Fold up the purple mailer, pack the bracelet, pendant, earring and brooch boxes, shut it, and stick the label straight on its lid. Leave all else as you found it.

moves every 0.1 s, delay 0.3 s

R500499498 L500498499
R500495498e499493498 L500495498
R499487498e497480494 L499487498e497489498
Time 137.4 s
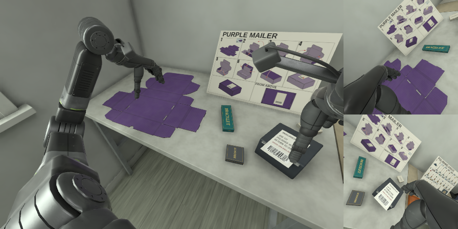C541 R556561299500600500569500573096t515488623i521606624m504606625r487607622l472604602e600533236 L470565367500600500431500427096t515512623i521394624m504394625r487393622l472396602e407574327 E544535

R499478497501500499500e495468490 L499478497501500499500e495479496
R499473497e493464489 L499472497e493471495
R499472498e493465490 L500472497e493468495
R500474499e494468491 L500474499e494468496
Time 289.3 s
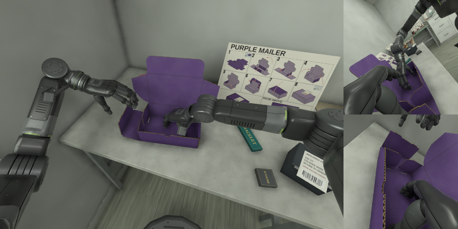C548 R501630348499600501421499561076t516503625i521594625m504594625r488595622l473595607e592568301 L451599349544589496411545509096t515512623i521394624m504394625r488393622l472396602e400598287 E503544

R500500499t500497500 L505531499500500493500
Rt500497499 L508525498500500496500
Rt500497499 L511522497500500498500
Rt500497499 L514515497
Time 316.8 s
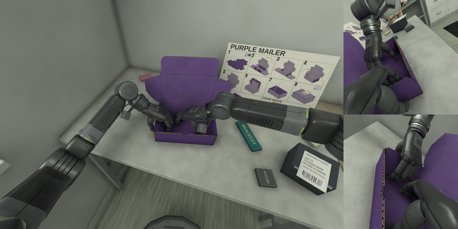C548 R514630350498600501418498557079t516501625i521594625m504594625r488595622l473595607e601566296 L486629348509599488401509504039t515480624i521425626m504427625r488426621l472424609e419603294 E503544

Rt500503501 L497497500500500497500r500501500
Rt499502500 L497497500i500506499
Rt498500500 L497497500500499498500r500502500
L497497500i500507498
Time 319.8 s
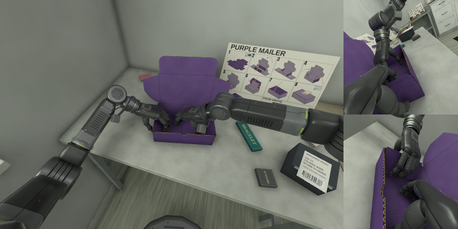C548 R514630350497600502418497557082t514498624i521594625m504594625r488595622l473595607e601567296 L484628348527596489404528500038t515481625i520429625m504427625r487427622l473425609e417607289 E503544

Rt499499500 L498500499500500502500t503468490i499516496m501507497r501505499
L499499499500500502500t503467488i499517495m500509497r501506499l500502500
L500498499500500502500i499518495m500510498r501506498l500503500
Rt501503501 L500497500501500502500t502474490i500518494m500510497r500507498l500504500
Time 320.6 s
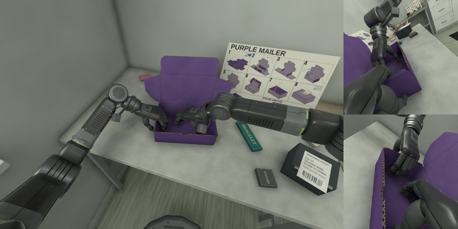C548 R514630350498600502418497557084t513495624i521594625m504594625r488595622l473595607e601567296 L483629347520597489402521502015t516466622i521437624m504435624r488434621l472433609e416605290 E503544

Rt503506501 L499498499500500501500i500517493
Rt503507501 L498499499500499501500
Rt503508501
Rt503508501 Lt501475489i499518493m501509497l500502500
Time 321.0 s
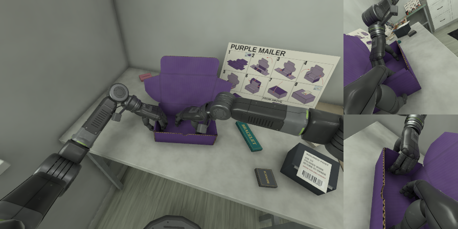C548 R514630350498600502418497557084t513496624i521594625m504595625r488595622l473595607e601567296 L482629347518598489402518502011t516464622i520439624m504438624r487436620l473435608e416605291 E503544

Rt503508501 L499498500500500500500
Rt503509501
Lr501503500l500503500
Rt503509501
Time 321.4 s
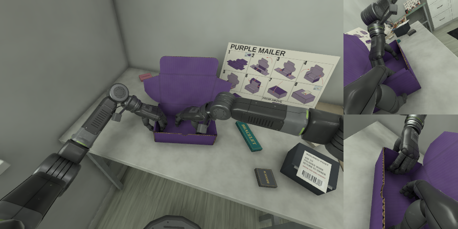C548 R514630350498600502418498557083t514497624i521594625m504595625r488595622l473595607e601567296 L482629347517598489401517502009t516463622i522440624m504439624r487437620l473436608e416605291 E503544

hold
Rt503510501 L499497500r500503499l500503500
L499496500
hold
Lt501475489l501504499
Rt503510502m500499500
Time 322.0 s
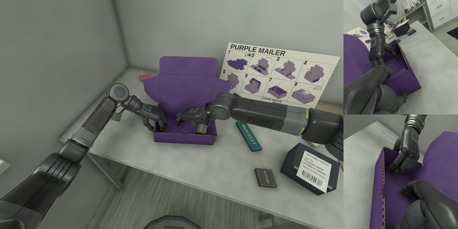C548 R515630350498600501418498557081t515498624i521594625m504595625r488595622l473595607e601566296 L481629347516598489401517502008t516463622i523441624m504440624r488438621l473438609e416604291 E503544

hold
L500498499497499501500
L501498498491500505500
L502498497486500508500
L503499497484501509500
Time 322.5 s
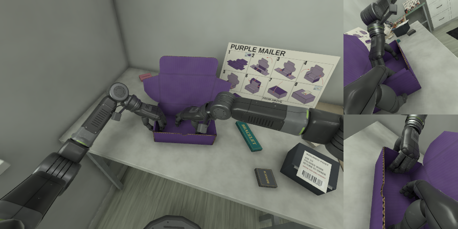C548 R515630350498600502418498557080t515499625i521594625m504594625r488595622l473595607e601566296 L481629347516598488401516502008t516464622i523441624m504440624r488439620l473438609e416604292 E503544

L503499497488501507500t501473488i497517493m500508497
Rt502511501 L502498497
Rt501511501 Lt504470487m500506498r500501500
L501499498498500500500
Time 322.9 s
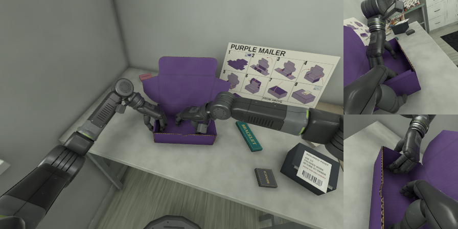C548 R515630350498600501418498557081t516498625i521594625m504594625r488595622l473595607e601566296 L482629346505595471400506501008t514465623i522443624m504442623r488440620l474441608e421600298 E503544

Rt501511500
hold
L501499499498500500500
Rt502512501 L501499500494500500500
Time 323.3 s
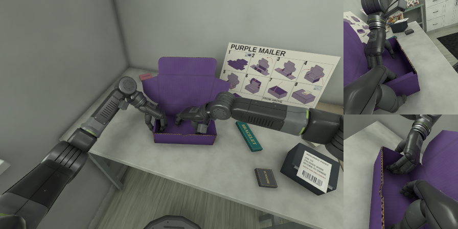C548 R515630350498600501418498557081t515498624i521594625m504594625r488595622l473595607e601566296 L482629346503595469400504501007t513465623i519444624m504442624r488441620l473441608e422599298 E503544

L502499501490500500500
L501500501487499501500t507470486l499501500
Rt501511501 L501501501486499501500t508468485i501515494r500501500l499499501
L501502501489499500500i501514494
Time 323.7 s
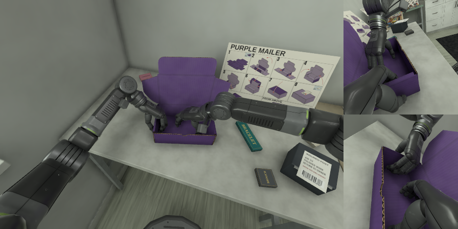C548 R515630350498600501418498557080t515499624i521594625m504594625r488595622l473595607e601567296 L482628346503593464400504502007t512466624i519444624m504443624r488441620l473441608e423598300 E503544

Lt509467485m500503499l501500500
Lt509466484r500501500
Rt502510501 Li499512495l500501500
hold
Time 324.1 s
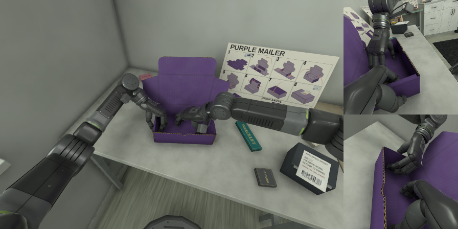C548 R515630350498600502418498557079t514500624i521594625m504594625r488595622l473595607e601567297 L482628347502591459400503502006t512466624i521446624m504444623r488442620l473441609e426596302 E503544

L500504500490498500500t508472488i499510496m500501499
Rt503510502 L500506501487498500500t508476491i500508497m501500500
L500508502485498500500t508479492i500506497r500499501l501501500
L499510502483497500500t507480493i500505498m500499501
L499512502484497500500t503480493m500501500
Rt504508501 Lt503481494i500503499m500501500
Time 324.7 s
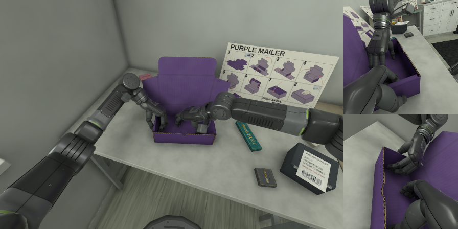C548 R515630350498600502418497557079t514500625i521594625m504594625r488595622l473595607e601567297 L482627347501590455400502503007t513467624i520446624m504444624r488443620l472442609e428595304 E503544

Lt503481494i500501500
Rt505507500 Lm500499500
Rt505506500 Lt502482494
Lt502486496
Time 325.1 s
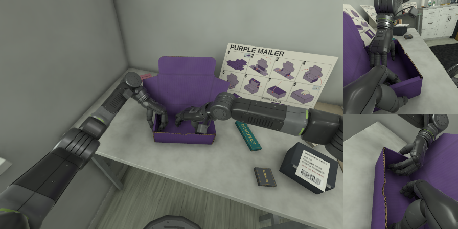C548 R515630351498600502418497557078t513501625i521594625m504594625r488595622l473595607e601567298 L482627348500587451400502503008t514469625i520449623m504445624r488442621l473443609e430593306 E503544

L497509499490496500500t500495499i500500499m500501500
Rt505506501 L497507499492496499500t500501500i500499500r500499500l500499500
R499507500500500501500t505506501 L497504499493497499500i500498500m500499500r500498500l500498500
L497501499494497499500t501501500i500497501m500497500r500497500l500497500
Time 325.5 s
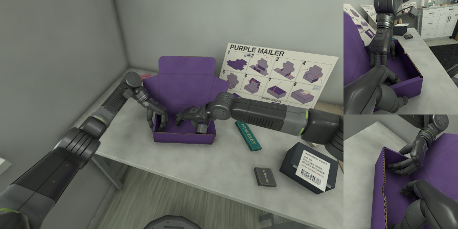C548 R515630351498600502418497557079t514501624i521594625m504594625r488595622l473595607e601567297 L482627348500587451400502503009t514470625i520448623m504444624r488442621l473443609e430593306 E503544

Rt504506501 L497498498496498499500t501501499i500497500m500496500r500497500l500497500
L497495498499498499500t501504500i500493501m500494501r500494500l500493500
L497493497505498499500t501507499i500486501m500489501r500490500l500491500
L498491496510499499500t500505500i500487502m500490501l500491500
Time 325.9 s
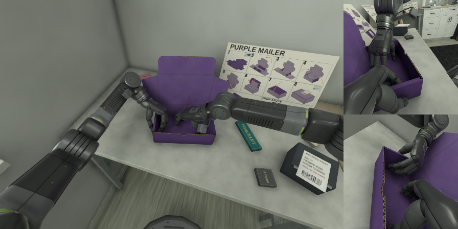C548 R514630350498600502417498556080t516500624i521594625m504594625r488595622l473595607e600566296 L482626347501587450400503502014t514473625i520446623m504442624r488439621l473440609e428594304 E503544

R500506497t502507501 L498490496514500499500i500491501l499493500
L499489496516500499500t500499500r500499501
L499487496517500498500m500499500
Rt502507501 L499484496517500498500l500499500
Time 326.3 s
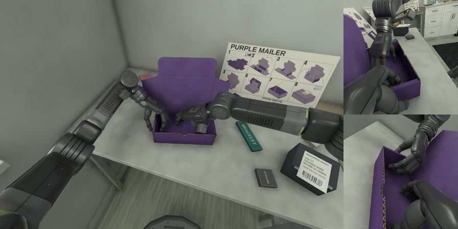C548 R515630350499600501417498556081t516499624i521594625m504594625r488595622l473595607e601566296 L482623346503591460400503501032t515478625i520432625m504431625r488429621l473430609e423596301 E503544

L499480496516500499500i501499500
L499477496515500499500e484498495
L499472498514500499500
Rt502507500 L499469498513500499500
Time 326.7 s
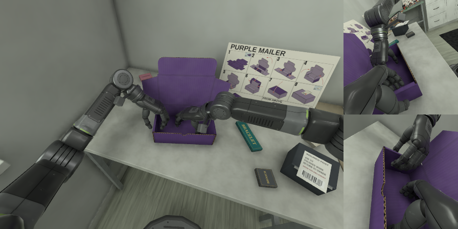C548 R515630350498600502417498556080t516499624i521594625m504594625r488595622l473595607e601566296 L481618346504598483400505502033t515477625i521430625m504430625r488429622l473427609e417599297 E503544

L499471498510500499500
Rt501507501 L499477497508500499500
L499486498
hold
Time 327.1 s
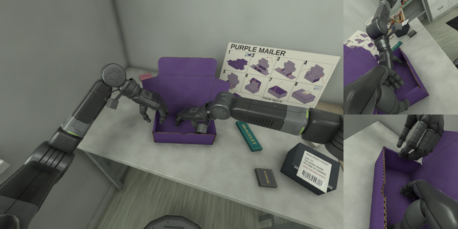C548 R515630350498600501417498556080t516499624i521594625m504594625r488595622l473595607e601566296 L481606346506600503400506503033t515477625i521429625m504430625r488429622l473427609e412596297 E503544

hold
L500500500
hold
hold
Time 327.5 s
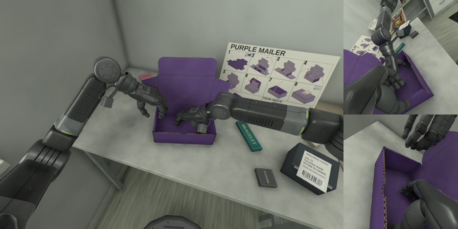C548 R515630350498600501417498556080t515499624i521594625m504594625r488595622l473595607e601566296 L481601345506599508400506503033t515477625i521429625m504430625r488429622l473427609e411595297 E503544

hold
L500500499
hold
hold
L500500500
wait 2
R500496498t500507500i500495500m500495500r500495500l500496502 L495491500501498500500t500506500i500495500m500494500r499494500l500494500
R501487498t500506500 L489482501502495500500t500511500i500489500m500488500r499489500l500490500
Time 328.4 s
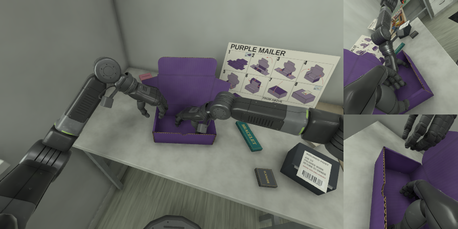C548 R514630350498600501417498556080t515499624i521594625m504594625r488595622l473595607e601566296 L481602346506599508400506503033t515477625i521429625m504430625r488429622l473427609e411595297 E503544

R500477499t500504500i500495500m500496500r500495500 L481471503503492500500t500516500i500485500m500484500r500484500l500485500
R500473499501499501500t500506500i500496500m500498500 L477464503504490501500t500517500i500483500m500483500r500485500l500488499
R500467499t499500500i500499500m500500501 L473458505505489501500t500517500i499485500m500483500r500484499l500489497
R502462499500498500500m500499500 L470457507505488500500t500517499i500483499m500483500r500484499l500488494
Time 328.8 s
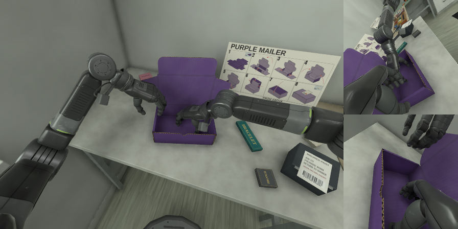C548 R515625349497600502418497557069t515505625i521589625m504589625r488590622l473591609e602565295 L477596346506599511400506497055t515488625i521418625m504418625r487418622l473415610e408593296 E503544

R508461499500496500500t500497500 L468456510504488500500t500512499r500490500
R515464499500494500500t500499500e510482494 L468457511504489500500r500493500l499491496
R529474496499490500500 L469459513504489501500i500499500
R542483495499486499500 L469459515504489501500
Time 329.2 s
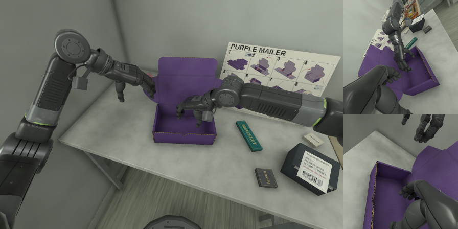C548 R516611349497600502416496554067t515506625i521588625m504588625r488589622l473591609e604558295 L464578350503598518402506480096t515509624i521397625m504397625r487398622l473402606e402584298 E503544

R552493493500483499500 L474460522504489501500
R555498493500482499500 L481463530505489500500
R557502493499482499500 L492469540505490500500
R556502493499482499500e515502482 L503477545504491501500
